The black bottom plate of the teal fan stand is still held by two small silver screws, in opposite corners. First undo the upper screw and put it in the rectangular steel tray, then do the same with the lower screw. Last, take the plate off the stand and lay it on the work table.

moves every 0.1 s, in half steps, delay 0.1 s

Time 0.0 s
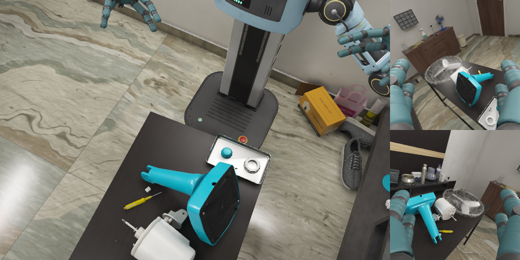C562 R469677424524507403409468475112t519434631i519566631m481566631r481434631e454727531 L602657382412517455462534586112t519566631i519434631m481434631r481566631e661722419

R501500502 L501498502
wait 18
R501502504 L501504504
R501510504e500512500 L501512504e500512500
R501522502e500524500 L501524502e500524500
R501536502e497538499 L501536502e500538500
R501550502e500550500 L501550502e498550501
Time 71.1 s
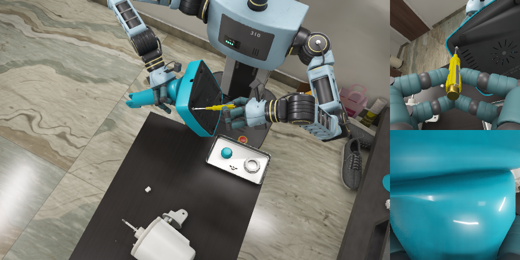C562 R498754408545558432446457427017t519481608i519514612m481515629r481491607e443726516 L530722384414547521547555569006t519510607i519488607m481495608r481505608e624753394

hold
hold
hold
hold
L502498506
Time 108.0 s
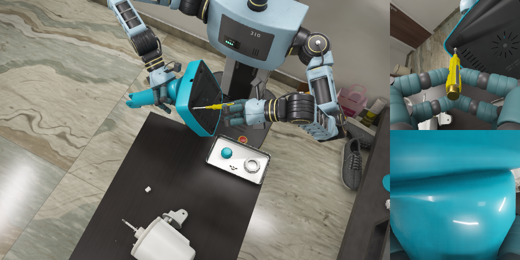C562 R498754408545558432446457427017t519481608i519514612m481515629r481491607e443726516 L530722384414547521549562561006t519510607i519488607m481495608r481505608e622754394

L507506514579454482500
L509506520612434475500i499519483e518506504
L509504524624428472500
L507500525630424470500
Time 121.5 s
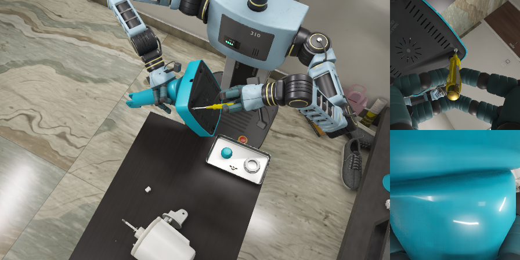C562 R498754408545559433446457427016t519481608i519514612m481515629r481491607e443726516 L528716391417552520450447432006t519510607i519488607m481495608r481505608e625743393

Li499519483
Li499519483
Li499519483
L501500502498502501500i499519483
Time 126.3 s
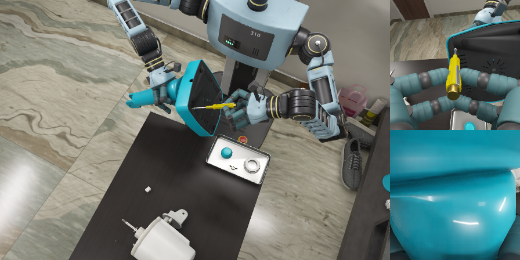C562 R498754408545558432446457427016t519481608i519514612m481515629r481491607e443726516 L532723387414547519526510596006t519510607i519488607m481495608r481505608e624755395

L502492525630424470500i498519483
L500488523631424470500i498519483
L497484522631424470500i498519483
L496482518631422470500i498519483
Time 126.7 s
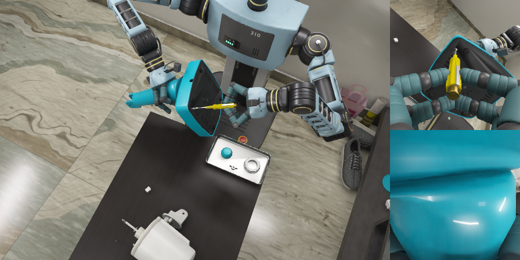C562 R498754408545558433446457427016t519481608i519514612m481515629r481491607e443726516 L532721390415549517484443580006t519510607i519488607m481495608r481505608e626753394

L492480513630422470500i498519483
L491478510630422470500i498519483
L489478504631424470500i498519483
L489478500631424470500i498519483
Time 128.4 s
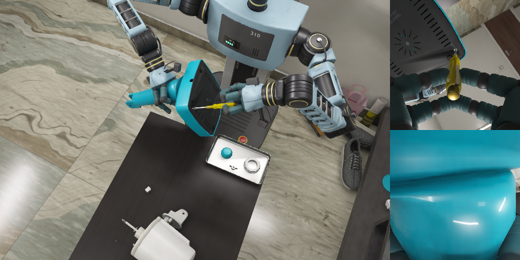C562 R498754408545558432446457427016t519481608i519514612m481515629r481491607e443726515 L529715391417552520451450429006t519510607i519488607m481495608r481505608e624743393

L517514511391564527500i498519483
L516516509380570528500i498519483
L514520503377572530500i498519483
L513520500376574528500i498519483
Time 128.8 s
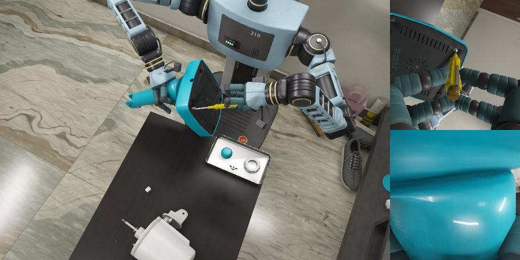C562 R498754408545558432446457427016t519481608i519514612m481515629r481491607e443726516 L531717392416551518446418481006t519510607i519488607m481495608r481505608e626746393

L511520494376574528500i498519483
L510518492376574528500i498519483
L509516488377574530500i498519483
L505512485375574530500i498519483
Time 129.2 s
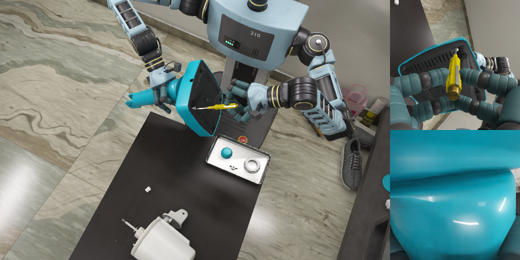C562 R498754408545558432446457427016t519481608i519514612m481515629r481491607e443726516 L533720391415550517467424556006t519510607i519488607m481495608r481505608e627751394

L504510482375574530500i498519483
L501506478375574530500i498519483
L499502479375572530500i498519483
L495498481375572530500i498519483
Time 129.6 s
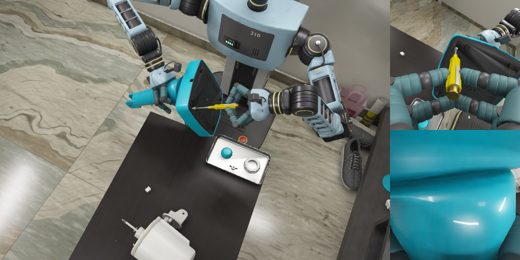C562 R498754408545558432446457427016t519481608i519514612m481515629r481491607e443726516 L533722388414548518508477597006t519510607i519488607m481495608r481505608e626755395

L491494482375572530500i498519483
L492492484380570528500i498519483
L492492490411552519500i498519483
Li498519483
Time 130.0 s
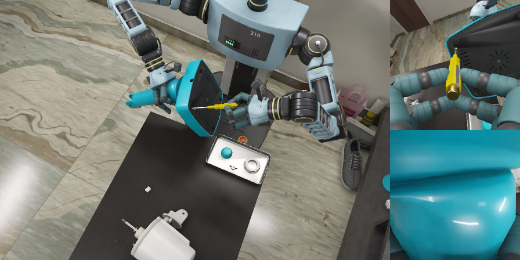C562 R498754408545558432446457427016t519481608i519514612m481515629r481491607e443726516 L532721385414547520542544579006t519510607i519488607m481495608r481505608e623755394

L498498501i498519483
Li498519483
Li498519483
Li498519483
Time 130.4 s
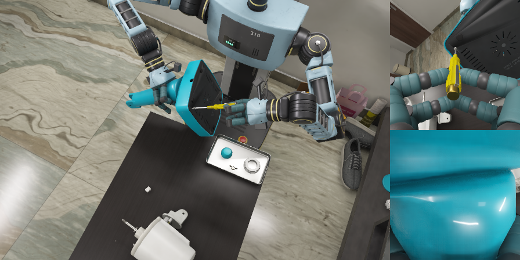C562 R498754408545558432446457427016t519481608i519514612m481515629r481491607e443726516 L531721384414547521549562561006t519510607i519488607m481495608r481505608e621755394

Li498519483
Rt500511491i500487490 Li498519483
Li498519483
L501498502i498519483
Li498519483
Li498519483
L501498502i498519483
L499498503i498519483
L497500503i498519483
Li498519483
Li498519483
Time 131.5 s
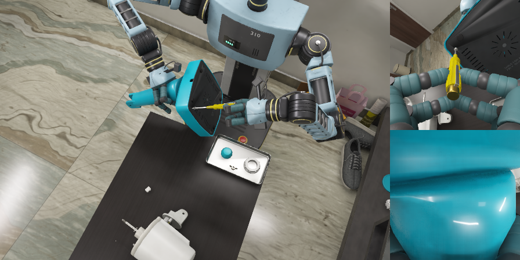C562 R498754408545558432446457427016t519481608i519514612m481515629r481491607e443726516 L531721384414547521549562561006t519510607i519488607m481495608r481505608e621755394

Li498519483
Li498519483
Li498519483
Li498519483
L503500503504498501500i498519483
L505502507536480493500i498519483
L509504512571458485500i498519483
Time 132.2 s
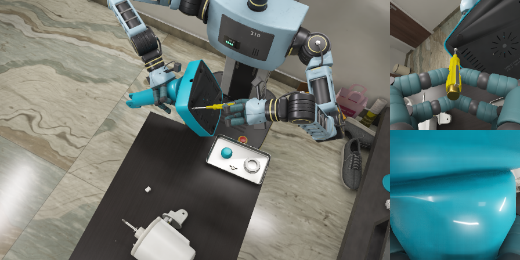C562 R497754408545558432446457427016t519481608i519514612m481515629r481491607e443726516 L531721384414547521549561563006t519510607i519488607m481495608r481505608e621755394

L509506518600440477500i498519483e516506503
L510504522614432474500i498519483
L509502524620430472500i498519483
L507498525621430471500i498519483
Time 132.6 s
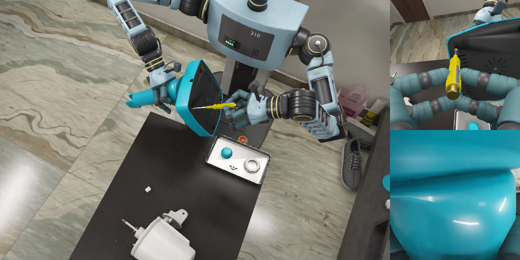C562 R498754408545558432446457427016t519481608i519514612m481515629r481491607e443726516 L532722387414547519528514595006t519510607i519488607m481495608r481505608e623756394

L504494524621430471500i498519483
L502490523621428471500i498519483
L499486522621428471500i498519483
L497484520621428471500i498519483
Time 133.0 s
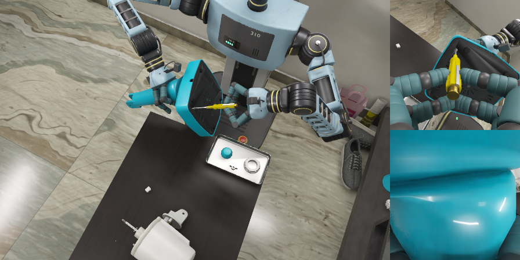C562 R498754408545558433446457427016t519481608i519514612m481515629r481491607e443726516 L532722390414549517489450586006t519510607i519488607m481495608r481505608e626754394

L495482517622428473500i498519483
L491480512622428473500i498519483
L490478508622428473500i498519483
L491478503621428471500i498519483
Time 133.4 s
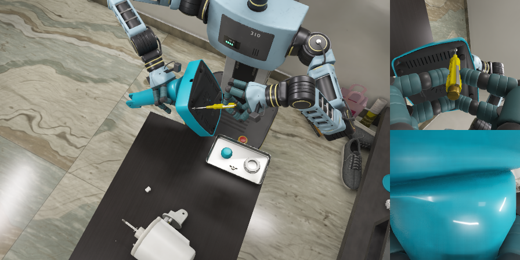C562 R498754408545559433446457427016t519481608i519514612m481515629r481491607e443726516 L531719392416551517452414517006t519510607i519488607m481495608r481505608e626748394

L489478500621428471500i498519483
L490480495621428471500i498519483
L490482491621428471500i498519483e484482497
L491486486621428471500i498519483e484482497
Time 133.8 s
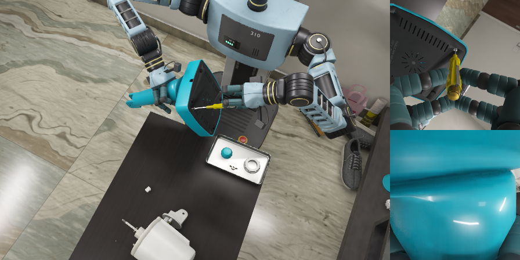C562 R498754408545559432446457427016t519481608i519514612m481515629r481491607e443726516 L529716392417552519446431452006t519510607i519488607m481495608r481505608e625745393

L492490484620428472500i498519483
L493492481620428472500i498519483
L495496481620428474500i498519483
L498498482614432474500i498519483
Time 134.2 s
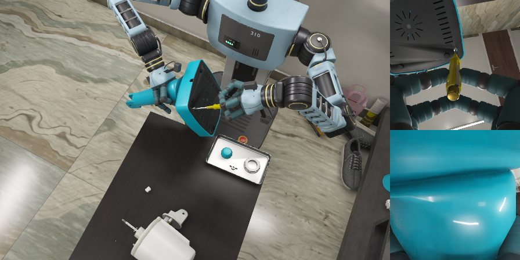C562 R498754408545558432446457427016t519481608i519514612m481515629r481491607e443726516 L528714389417552521468487406006t519510607i519488607m481495608r481505608e623742393

L499500485584450480500i498519483
Li498519483
Li498519483
L501498502506496500500i498519483
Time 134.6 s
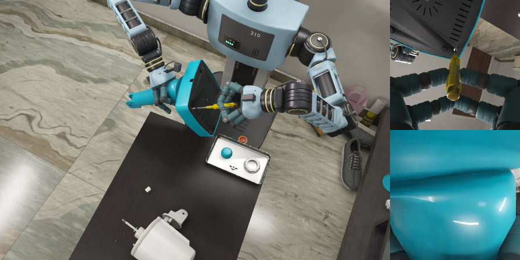C562 R498754408545558432446457427016t519481608i519514612m481515629r481491607e443726516 L527714386417551522494532405006t519510607i519488607m481495608r481505608e624740393

Li498519483
Li498519483
L503498503500500500500i498519483
L507496502i498519483
L511494500i498519483
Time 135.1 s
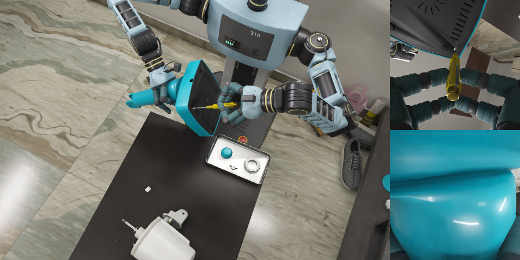C562 R498754408545558432446457427016t519481608i519514612m481515629r481491607e443726516 L527714386417551522495533406006t519510607i519488607m481495608r481505608e624740393

L521488499i498519483
R502498499 L533482497494504502500i498519483
R499498485500500500500 L547472500465520508500i498519483
R498500465498500501500 L557466505430540517500i498519483
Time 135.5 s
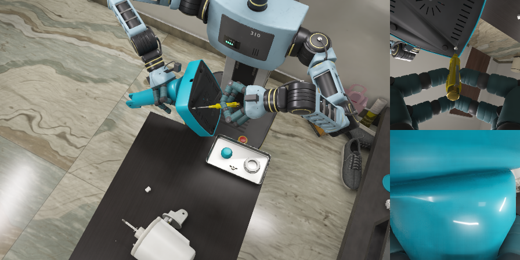C562 R498754408545558432446457427016t519481608i519514612m481515629r481491607e443726516 L530713386417551522495533406006t519510607i519488607m481495608r481505608e625740393

R494500436495502504500 L571460508401554521500i498519483
R490502412493502505500e513480423 L582458509387562524500i498519483
R487502392491502505500 L589460506384562525500i498519483
R486502378489502506500 L593464505381562524500i498519483
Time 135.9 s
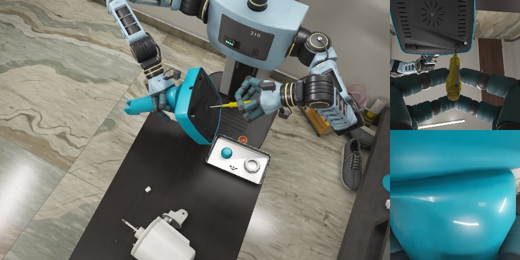C562 R497754399543558431447455428016t519481608i519514612m481515629r481491607e444724508 L540707386417552520470488405006t519510607i519488607m481495608r481505608e629739394

R486504371490504508500 L596472502380560522500i498519483
R484506368490504508500 L599480496380558520500i498519483
R484512368488504509500 L598488490381556517500i498519483
R485520369488504507500 L598494484379554514500i498519483
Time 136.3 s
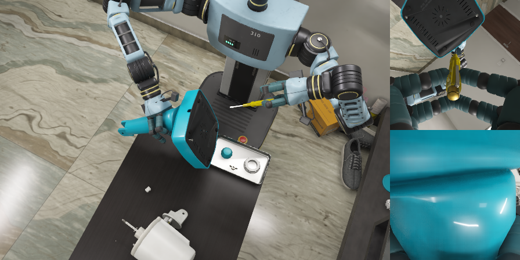C562 R494755379540557428449449431016t519481608i519514612m481515629r481491607e448723492 L555703386415552513450432446006t519510607i519488607m481495608r481505608e636740396

R487530381489504506500 L596498478379552512500i498519483e540526517
R489540398491504505500 L595502474377552508500i498519483
R492542420 L594504471379550505500i498519483
R494542441494502502500 L593504469379548501500i498519483e553514528
